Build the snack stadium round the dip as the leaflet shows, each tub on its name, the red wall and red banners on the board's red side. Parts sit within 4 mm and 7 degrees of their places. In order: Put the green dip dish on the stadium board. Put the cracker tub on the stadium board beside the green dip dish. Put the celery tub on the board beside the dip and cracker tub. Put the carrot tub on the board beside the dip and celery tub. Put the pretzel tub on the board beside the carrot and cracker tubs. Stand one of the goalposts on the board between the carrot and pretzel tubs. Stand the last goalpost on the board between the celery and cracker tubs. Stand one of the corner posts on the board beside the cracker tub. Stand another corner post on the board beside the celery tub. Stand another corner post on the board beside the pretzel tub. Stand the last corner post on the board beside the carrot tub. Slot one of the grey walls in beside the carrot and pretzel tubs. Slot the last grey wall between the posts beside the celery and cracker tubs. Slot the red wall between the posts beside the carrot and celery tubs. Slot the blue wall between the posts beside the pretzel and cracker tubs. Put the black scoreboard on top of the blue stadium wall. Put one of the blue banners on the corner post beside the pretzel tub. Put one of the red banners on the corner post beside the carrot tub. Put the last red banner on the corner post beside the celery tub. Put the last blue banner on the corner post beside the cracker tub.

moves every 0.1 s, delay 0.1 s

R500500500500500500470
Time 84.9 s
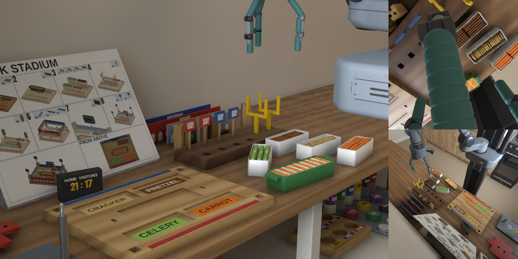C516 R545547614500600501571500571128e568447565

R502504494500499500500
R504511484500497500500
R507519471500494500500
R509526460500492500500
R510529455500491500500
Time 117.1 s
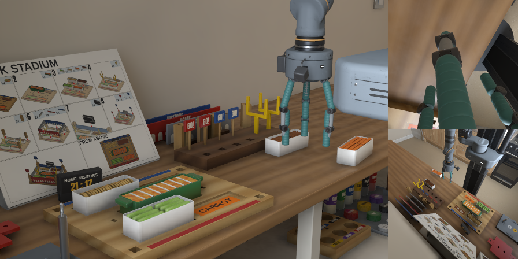C516 R563590565500600500593501537085e575459557

R540500538501498499500
R540501539501498499500
R539501539501498500500
R539501538500498500500
R534507532
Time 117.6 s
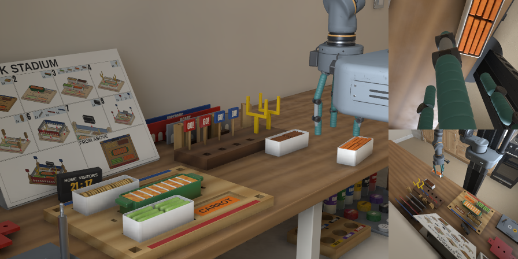C516 R587590588499600500591501541085e599462572

R526514524501499499500
R514517514
R504515506
R500509501
hold
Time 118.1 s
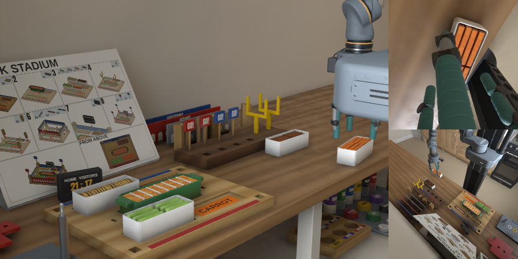C516 R597597597500600500591500542085e604468578

hold
hold
R500510500
R500519500
R500521501
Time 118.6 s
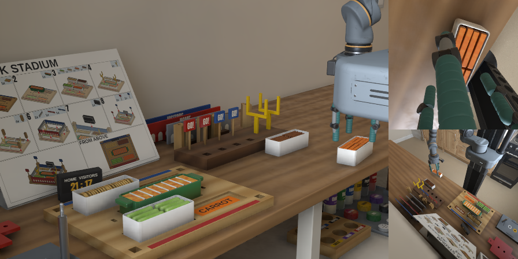C516 R597601597500600500591500542085e603472580

R500517501500499500500
R500509500
R500503499
hold
hold
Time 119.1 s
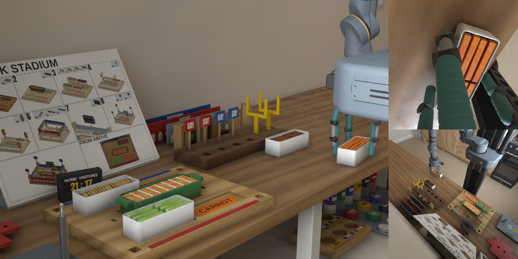C516 R597607597500600500590500543085e602476583

hold
R500500500500500500480
hold
hold
hold
hold
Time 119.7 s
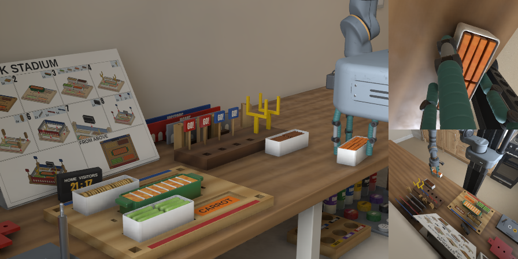C516 R597607597500600500590500543070e602476583

hold
hold
hold
R499490499
R496480497
R485477487500501500500e492481482
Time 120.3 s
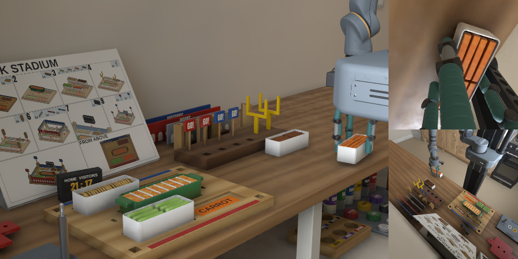C516 R596602597500600500590500543068e602472581

R474481475500502500500
R467487468500502500500
R463493466500502500500
R462496465499502500500
R462498464499502500500e466496477
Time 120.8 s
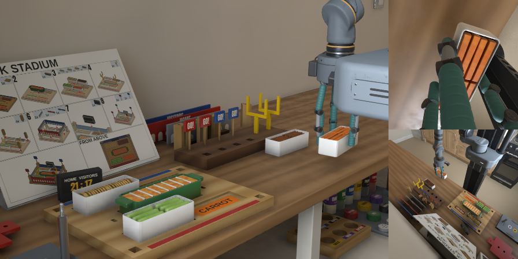C516 R581596582500600501592500540068e591466571

R461498464500502500500
R461497464500503500500
R460497464
R462498464499502500500
R461498464500502500500
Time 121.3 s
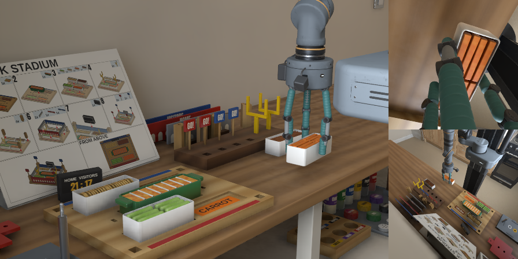C516 R559595562499600500593500536068e571463558

R461497464500502500500
R461497465500503499500
R461497465
R459497465500502500500
R460497464500502500500
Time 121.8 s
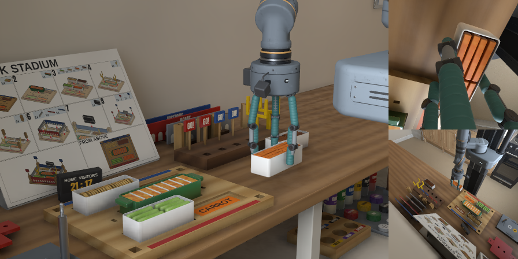C516 R536594540500600500595500531068e543462539

R461497464500502501500
R461497464500502501500
R460498464500502500500
R461500465500502500500e491506473
R466505469
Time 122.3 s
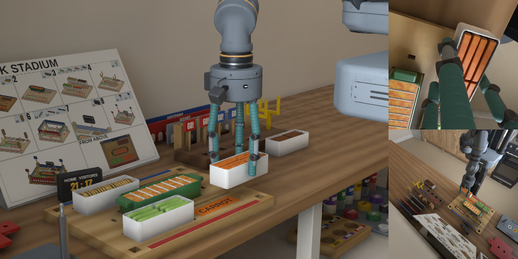C516 R517593522501600500596499527068e527461525

R477509478500501501500
R486513486
R491514493
R497508498
hold
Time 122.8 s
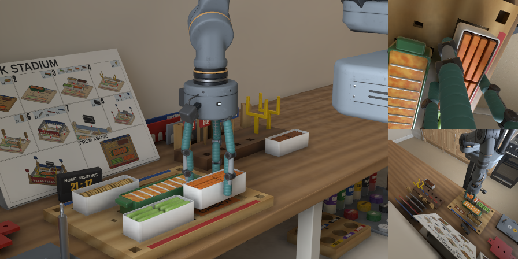C516 R507599513500600500597500526068e523469516

hold
R500500500
hold
hold
hold
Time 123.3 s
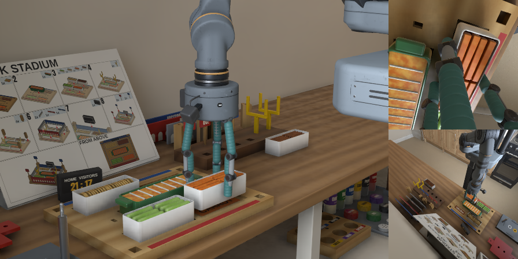C516 R507599513500600500596500526068e523469516

hold
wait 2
R500502499
R501504499500500501500
R500505500
R500505501
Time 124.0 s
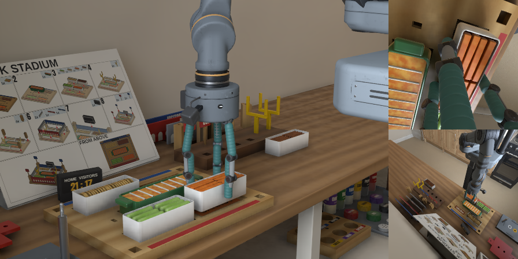C516 R507600513499600500596501526068e522470516

R500505500
R500505500
R500503500
R500501500
hold
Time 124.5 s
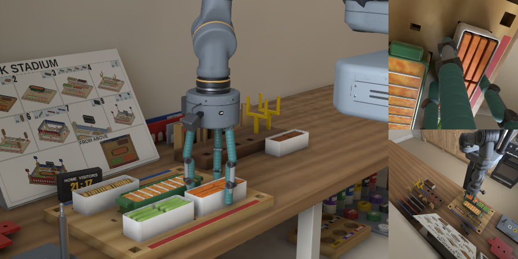C516 R507603513499600500596501526068e521472516

hold
R500500500499500500517
hold
R500500500500500501500
hold
hold
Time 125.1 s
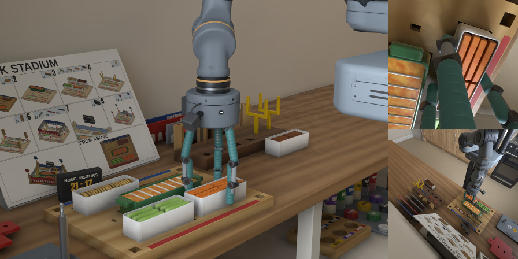C516 R507603513499600499596502526084e522472516

hold
hold
hold
hold
hold
hold
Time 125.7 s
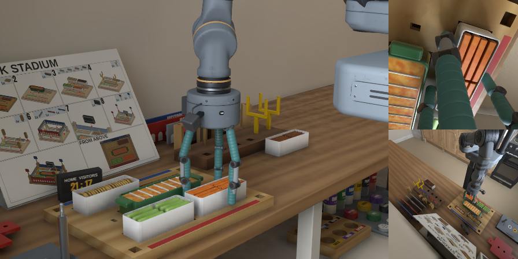C516 R507603513499600499596502526085e522472516

R500489500
R501478501
R505475507500498500500
R509479516500495499500
R516484531500491499500
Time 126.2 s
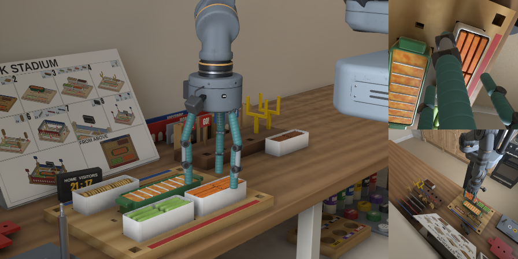C516 R509593517499600499595502530085e527463520

R523490543500487500500
R527494548500486500500
R528497549500485500500
R527499549501485500500
R527500549501485499500
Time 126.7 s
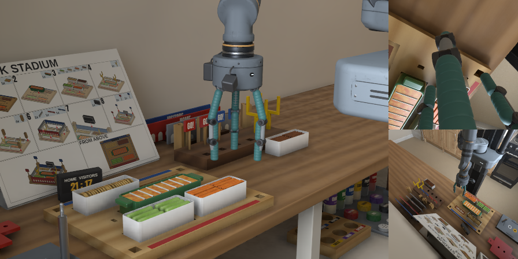C516 R521590539498600499586502551085e538460535

R527501549501485499500
R526501548500485500500
R527501549500485500500
R527501549501485500500
R527501549501485499500
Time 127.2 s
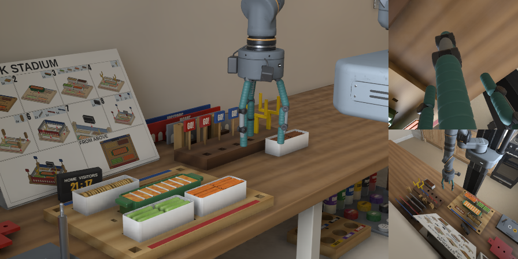C516 R538590569499600499566501575085e555461559

R526500549501485499500
R526501549501485500500
R526502549501485500500
R526503549501485500500
R526505548501485500500
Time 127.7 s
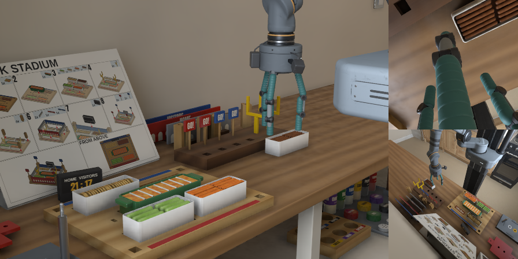C516 R552591596499600499543501590085e569465575

R523509542501487500500
R519512535502489500500
R511513522502493499500
R505513510501497499500
R500508503
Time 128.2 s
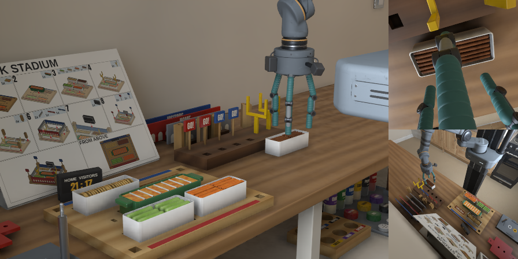C516 R561596611500600500527500596085e576472584

hold
hold
hold
hold
R500506500500500501496
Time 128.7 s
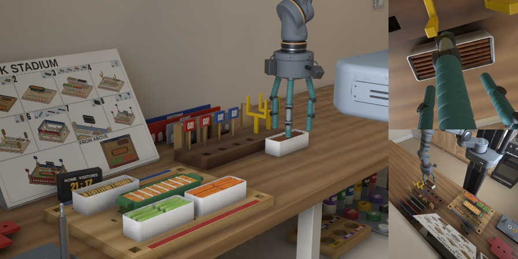C516 R561598612500600501527499596085e575473585

R501511500
R501511500
R500508500
R500504500
hold
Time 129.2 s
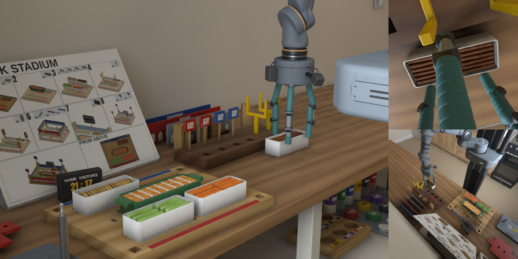C516 R561602612499600501527500596082e575477587

hold
R500500500500500500485
hold
hold
hold
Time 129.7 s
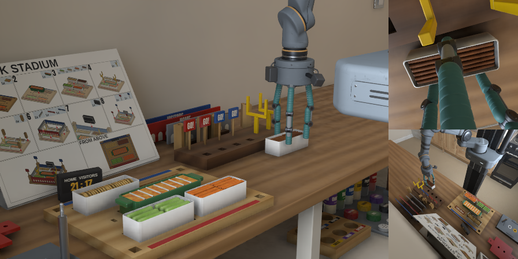C516 R561602612499600501527500596069e575477587

hold
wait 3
R499491499
R495482496
R484479484
R472482472
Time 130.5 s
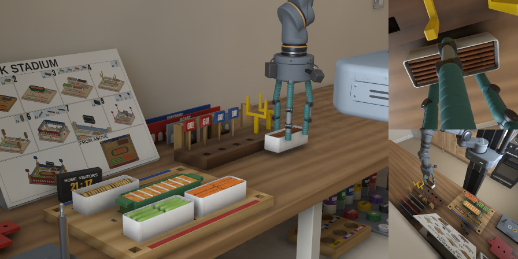C516 R560598611499600501527500596068e575474585

R464487465500499499500e475487475
R461491463
R461494461
R460496462
R459497461
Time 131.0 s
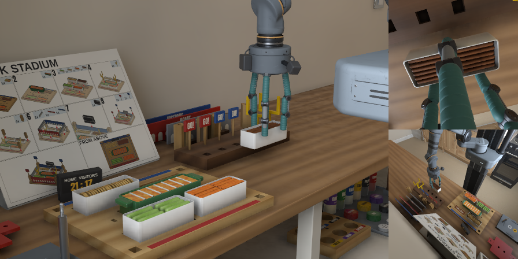C516 R541592593500600501526499597068e561466572

R459497461
R460497461
R460497461
R460497461
R459498461
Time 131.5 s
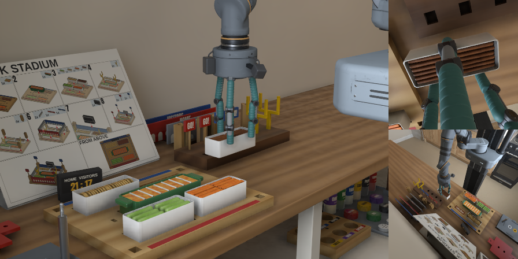C516 R517590569500600501526499597068e541465554

R460498461
R460498461
R460500462
R460502462
R464505466
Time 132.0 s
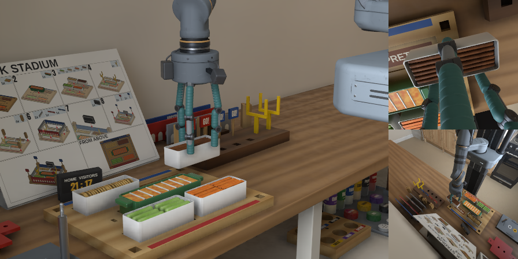C516 R497589550500600501526499596068e529467542

R470508472
R482511482
R491512492e494512495
R497508498
hold
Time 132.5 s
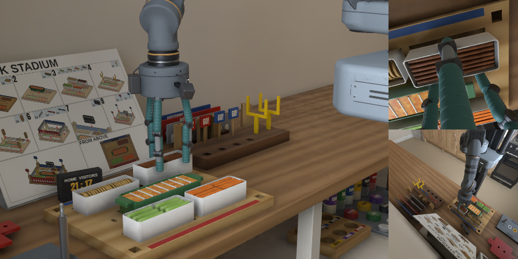C516 R483595537500600501526499597068e519474533

hold
hold
hold
hold
R500501500
R500503500499499500500
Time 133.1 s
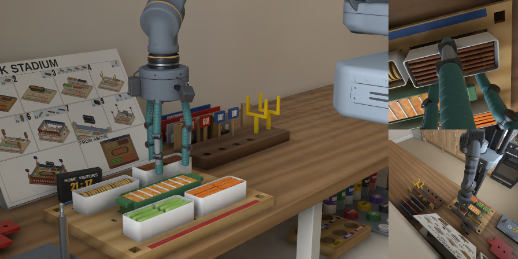C516 R483595537500600500526500597068e519474533

R500505500
R500505501
R500505500
R501505500
R501504500
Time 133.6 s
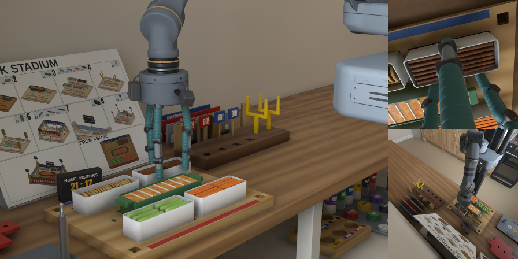C516 R483598537500600499525501597068e518476533

R500502500
hold
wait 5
R500501499500500500513
hold
hold
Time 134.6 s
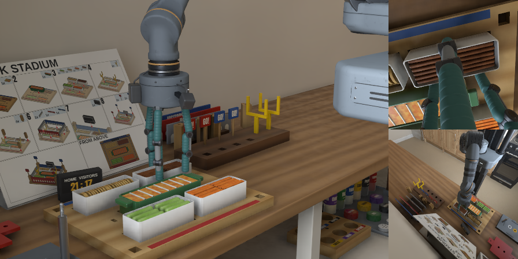C516 R483598537499600500525500597068e518477533

hold
hold
hold
hold
hold
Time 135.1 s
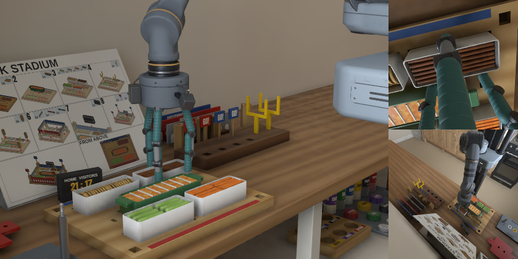C516 R483599537500600500525500597081e518477533

hold
hold
R501491502500501500500
R503482505500502500460
R510478516500508500460
R517480527501514499460
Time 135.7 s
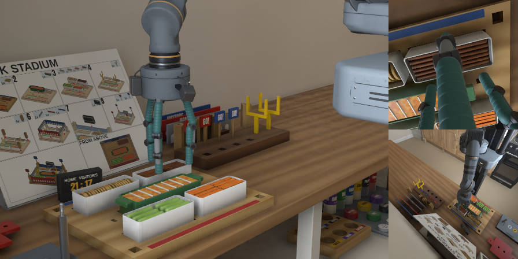C516 R484594538499600500528501596080e519474534

R522483535501517499460
R523485537501518500460
R524487538501518500500
R524489537501518500500
R523490537500518500500
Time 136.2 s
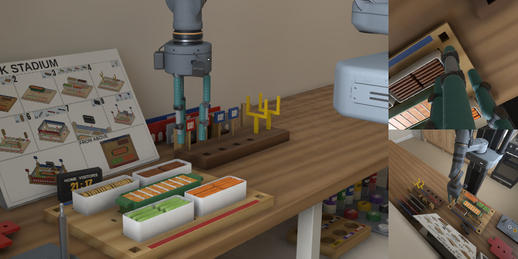C516 R497585558500600501557499582039e531466544

R522491537501518500500
R523491538501519500500
R524491537501519500500
R524491537501518500500
R523492537501518500500
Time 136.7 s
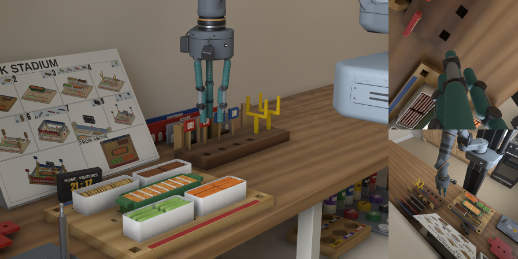C516 R511579580499600502584499554030e544461558

R523492538501518500500
R523492538501518500500
R523492537501519500500
R523492538501519501500
R523493537501518501500
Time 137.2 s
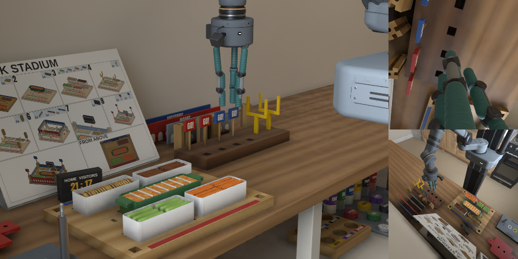C516 R522575599500600503597499525030e553461566

R524494538501518500500
R523495538502518500500
R522496537502518501500
R522499535501517501500
R520503532501515501500
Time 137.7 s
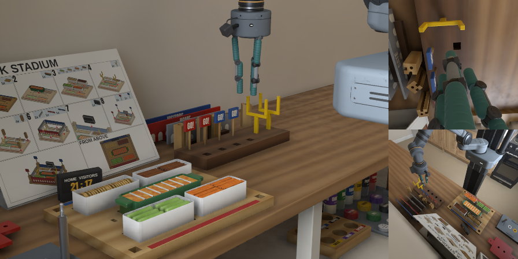C516 R535572619500600505600501490030e562463576

R513508522501510500500
R506510511501505500500
R501507503501502500500
R500502501
hold
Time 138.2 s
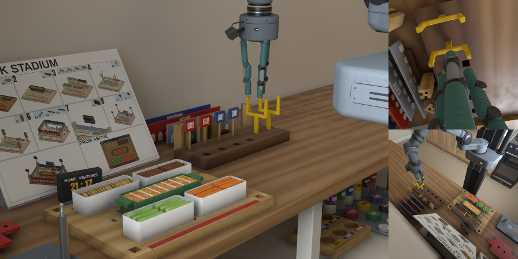C516 R540576627500600506597502477030e565468582

hold
hold
R499508502498500499500
R499516504496500498500
R499522504
R499525502
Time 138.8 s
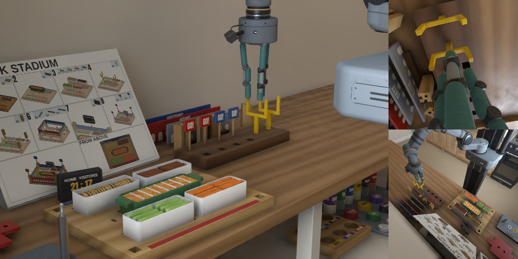C516 R540579628501600503597499477030e563472584

R501525500
R501524500
R500521501
R500517501
R500510500
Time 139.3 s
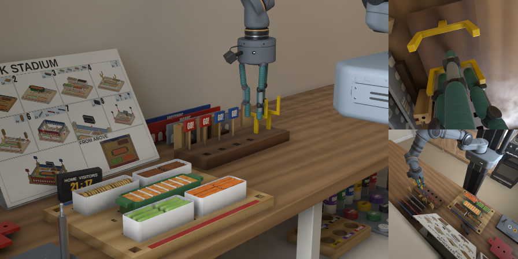C516 R540593629502600502597499477030e561482588

hold
hold
R500499500500500500480
R500500500
hold
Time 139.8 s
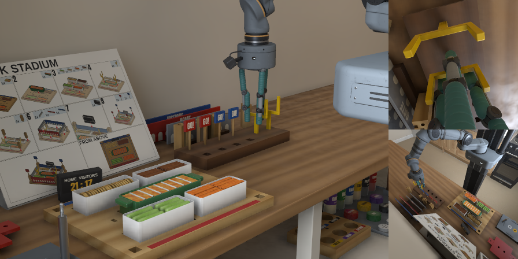C516 R540595629502600502597499477029e561482589

hold
hold
hold
hold
hold
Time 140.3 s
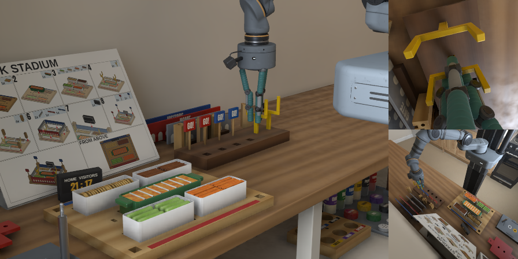C516 R540595629502600502597499477013e561482589

R500488500
R499475499
R499463496
R496458490
R492467479
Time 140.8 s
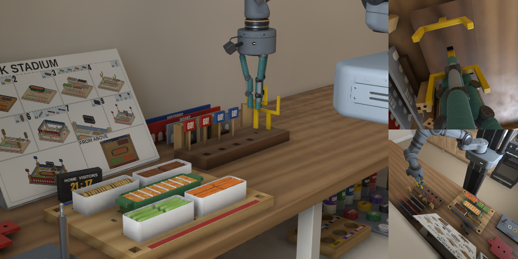C516 R540583628501600503597500477013e562475586

R488482468
R483493458
R481498452499500499500
R481500450
R481500450
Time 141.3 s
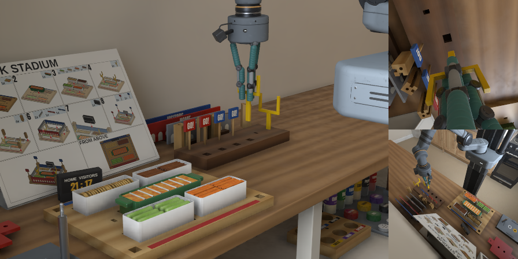C516 R531575607502600503597499477013e558462574

R481500450499501500500
R481500451
R480500450
R480500450
R481500450500501499500
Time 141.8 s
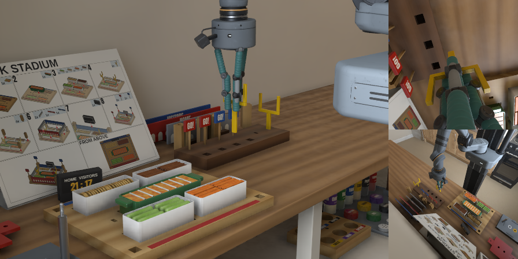C516 R520575577502600503597499476013e547454556

R481500451
R481500451
R481500451
R481500450
R481501451
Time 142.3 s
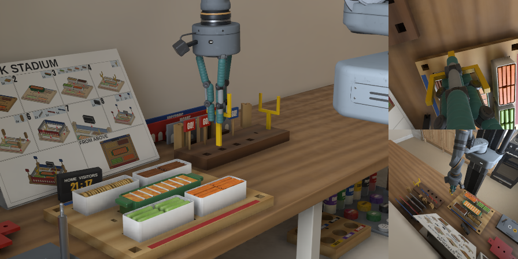C516 R510575553502600503597498475013e539452542

R482504455
R485509462
R490520474
R494528486
R497526494
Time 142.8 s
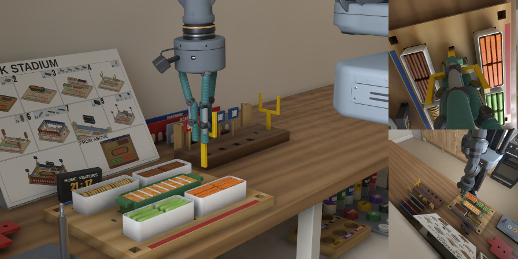C516 R502584532503600503597498475013e526457528

R499518498500501501500
R500509500
hold
hold
hold
hold
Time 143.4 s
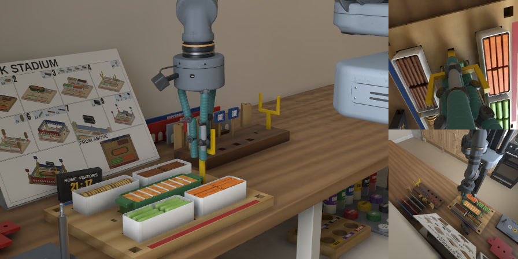C516 R502589532502600503597499474013e523460528

hold
R501502500501500499500
R501505500
R501506499501500499500
R500505499
R500504500
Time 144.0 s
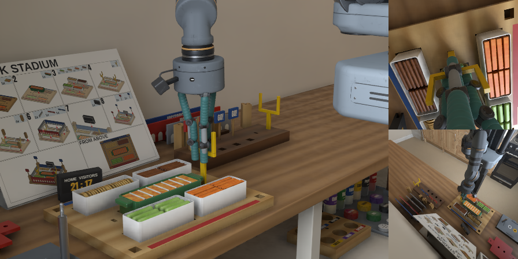C516 R502590532503600504597498474013e521462527

R500504500
R500505500
R500505500
R500505500
R500505500
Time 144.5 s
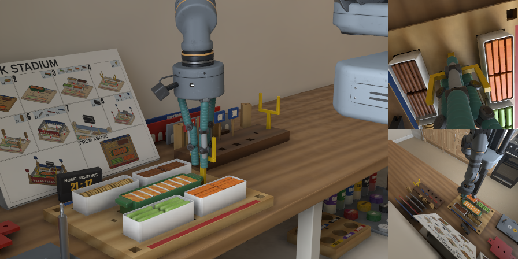C516 R502593532503600504597498474013e520464527

R500504500
hold
R500500500
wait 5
R500500500500500500510
hold
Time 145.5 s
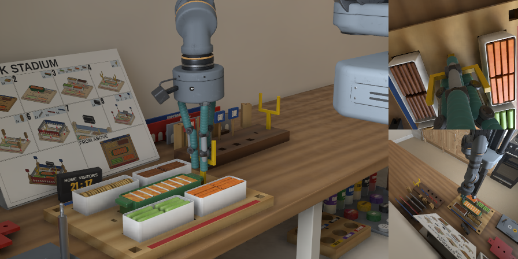C516 R502594532503600504597498474013e519465527

R500500500500500500516
hold
hold
hold
hold
